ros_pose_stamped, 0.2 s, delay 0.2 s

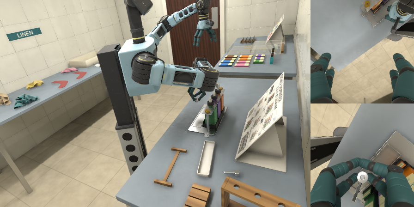R 322 104 110, -20 1 -98, 97 10 -20, 0, tips 19 -8 125, 19 1 121, -19 15 130, -19 -14 130. L 438 288 401, 0 0 -100, -93 -36 0, 112, tips 19 66 131, 19 -67 131, -19 -66 131, -19 66 131. Base. Camera 153 -1004 686, -7 89 -46, 99 -1 -17
right_pose: {position: {x: 0.3223, y: 0.1043, z: 0.1099}, orientation: {x: -0.667, y: -0.738, z: 0.064, w: 0.080}}
right_gripper: {position: 0.0000}
right_thumb: {thumb_x: 0.0190, thumb_y: -0.0078, thumb_z: 0.1249}
right_index: {index_x: 0.0186, index_y: 0.0012, index_z: 0.1209}
right_middle: {middle_x: -0.0186, middle_y: 0.0155, middle_z: 0.1299}
right_ring: {ring_x: -0.0186, ring_y: -0.0140, ring_z: 0.1301}
left_pose: {position: {x: 0.4383, y: 0.2880, z: 0.4014}, orientation: {x: -0.824, y: 0.567, z: 0.000, w: 0.002}}
left_gripper: {position: 0.1117}
left_thumb: {thumb_x: 0.0186, thumb_y: 0.0662, thumb_z: 0.1311}
left_index: {index_x: 0.0186, index_y: -0.0666, index_z: 0.1306}
left_middle: {middle_x: -0.0186, middle_y: -0.0659, middle_z: 0.1307}
left_ring: {ring_x: -0.0186, ring_y: 0.0658, ring_z: 0.1310}
base: {forward: 0.0000, left: 0.0000, turn_left: 0.000}

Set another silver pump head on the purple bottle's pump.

right_pose: {position: {x: 0.3235, y: 0.1362, z: 0.1406}, orientation: {x: -0.908, y: -0.390, z: 0.074, w: 0.132}}
right_gripper: {position: 0.0162}
right_thumb: {thumb_x: 0.0190, thumb_y: -0.0200, thumb_z: 0.1305}
right_index: {index_x: 0.0186, index_y: 0.0179, index_z: 0.1287}
right_middle: {middle_x: -0.0186, middle_y: 0.0108, middle_z: 0.1290}
right_ring: {ring_x: -0.0186, ring_y: -0.0093, ring_z: 0.1292}
left_pose: {position: {x: 0.4382, y: 0.2881, z: 0.4012}, orientation: {x: -0.824, y: 0.567, z: 0.000, w: 0.002}}
left_gripper: {position: 0.1114}
left_thumb: {thumb_x: 0.0186, thumb_y: 0.0662, thumb_z: 0.1307}
left_index: {index_x: 0.0186, index_y: -0.0665, index_z: 0.1306}
left_middle: {middle_x: -0.0186, middle_y: -0.0658, middle_z: 0.1308}
left_ring: {ring_x: -0.0186, ring_y: 0.0651, ring_z: 0.1313}
base: {forward: -0.0001, left: 0.0002, turn_left: 0.000}
